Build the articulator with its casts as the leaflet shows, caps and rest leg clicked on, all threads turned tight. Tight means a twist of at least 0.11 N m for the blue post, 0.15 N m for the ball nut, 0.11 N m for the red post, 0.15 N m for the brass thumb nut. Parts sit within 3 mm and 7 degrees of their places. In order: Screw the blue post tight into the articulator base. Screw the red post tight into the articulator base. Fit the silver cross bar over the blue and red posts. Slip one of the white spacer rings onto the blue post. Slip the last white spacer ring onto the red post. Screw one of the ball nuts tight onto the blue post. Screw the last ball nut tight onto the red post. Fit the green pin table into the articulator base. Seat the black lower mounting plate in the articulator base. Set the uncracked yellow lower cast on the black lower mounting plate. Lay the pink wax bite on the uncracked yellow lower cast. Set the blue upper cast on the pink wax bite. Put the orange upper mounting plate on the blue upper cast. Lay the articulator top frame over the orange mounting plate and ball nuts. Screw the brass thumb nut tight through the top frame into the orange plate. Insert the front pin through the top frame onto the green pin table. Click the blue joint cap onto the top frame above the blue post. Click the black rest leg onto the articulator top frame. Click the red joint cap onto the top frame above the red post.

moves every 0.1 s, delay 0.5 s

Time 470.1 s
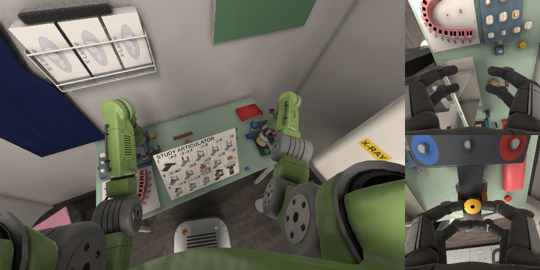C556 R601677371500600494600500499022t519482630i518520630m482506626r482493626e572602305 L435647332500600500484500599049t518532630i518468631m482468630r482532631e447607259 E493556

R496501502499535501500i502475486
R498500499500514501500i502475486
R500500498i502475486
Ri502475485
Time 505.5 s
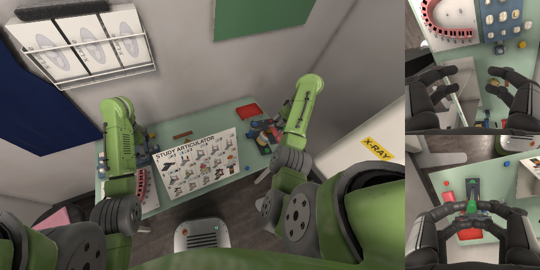C556 R602648365502600501402502479010t518486631i518512631m482506628r482493628e571608296 L435645332500600500484500599049t518532630i518468631m482468630r482532631e447605259 E493556

hold
hold
R499499498
hold
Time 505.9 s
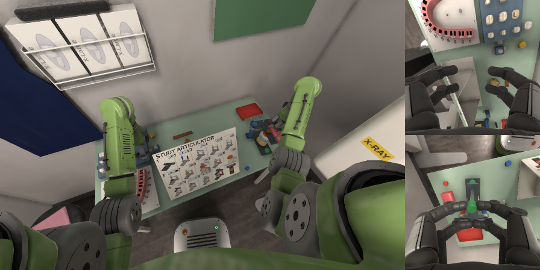C556 R603651365502600501402502479010t518486631i518512631m482506628r482493628e571609296 L435645332500600500484500599049t518532630i518468631m482468630r482532631e447605259 E493556

R499502499
R499506499
R499514499
R500524499500500499500e498508497
R499532498
R499535498500500499500
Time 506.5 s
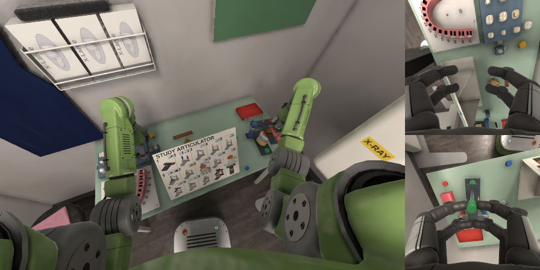C556 R602652365502600501402502479010t518486631i518512631m482506628r482493628e571610296 L435645332500600500484500599049t518532630i518468631m482468630r482532631e447605259 E493556

R499533499
R499528499500500499500
R499521499
R499513499501500499500
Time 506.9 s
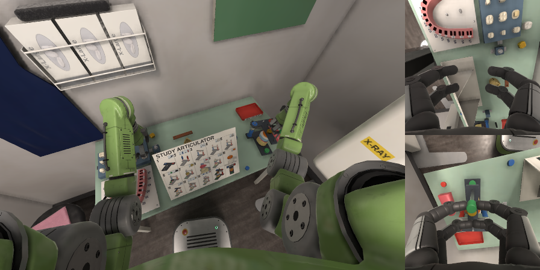C556 R603660365502600501402502479010t518486631i518512631m482506628r482493628e570614295 L435645332500600500484500599049t518532630i518468631m482468630r482532631e447605259 E493556

R500507499
hold
hold
hold
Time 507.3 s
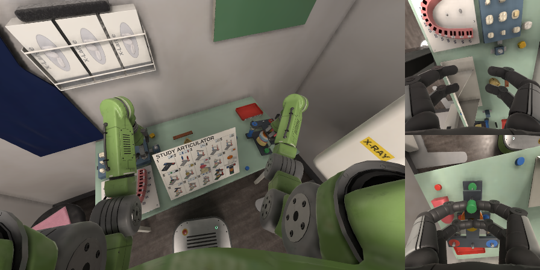C556 R602674365503600500402503479010t518486631i518512631m482506628r482493628e569618294 L435645332500600500484500599049t518532630i518468631m482468630r482532631e447605259 E493556

hold
hold
hold
hold
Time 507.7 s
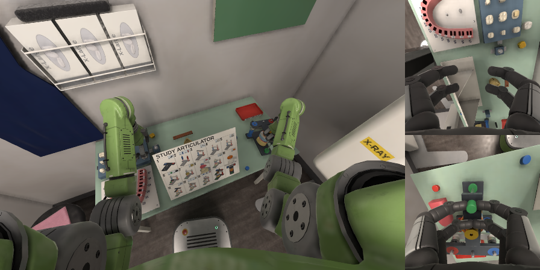C556 R603676365504600501402504479010t518486631i518512631m482506628r482493628e569619294 L435645332500600500484500599049t518532630i518468631m482468630r482532631e447605259 E493556

hold
hold
R499501499
R499502499
hold
hold
hold
R500499499
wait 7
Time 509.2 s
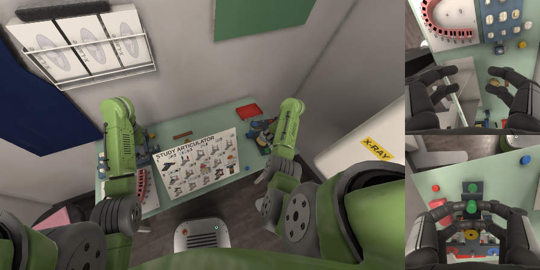C556 R603677365504600501402504479010t518486630i518512630m482506628r482493628e569619294 L435645332500600500484500599049t518532630i518468631m482468630r482532631e447605259 E493556

Rt500505497i500492497m500497498r500504498
R499501499t500502499i500497499m500499499r500501499
R499502498t500499500i500501500m500501500r500499500
Rt500499500m500502500r500498500
Rt500498500i500502500m500503500r500497500
Rt500498500i500502500
Rt500494500i500507501m500508501r500492501
Ri500508501m500509502r500492502
Rt500495500i500508501m500508502r500493502
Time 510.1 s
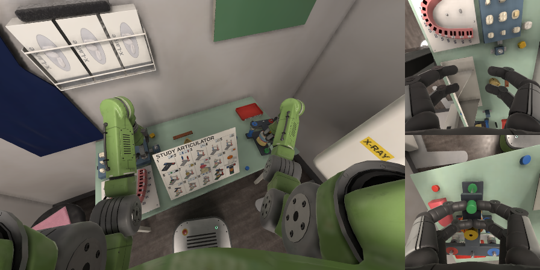C556 R602677365504600501402504479013t518484631i518514630m482507628r482492628e569619294 L435645332500600500484500599049t518532630i518468631m482468630r482532631e447605259 E493556

Rt500501500i500506501r500495501
Rm500503501r500497501
Rt500503500i500503501
hold
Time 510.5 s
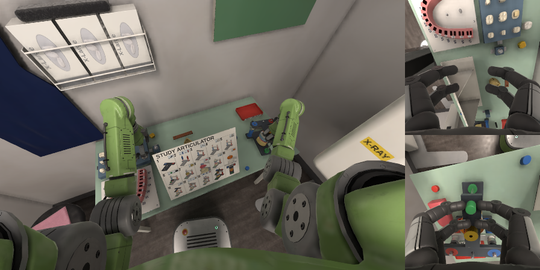C556 R602677365504600501402504479022t518479631i518517630m482514629r482486629e569619293 L435645332500600500484500599049t518532630i518468631m482468630r482532631e447605259 E493556

hold
Ri500501501
Rm500501501
hold
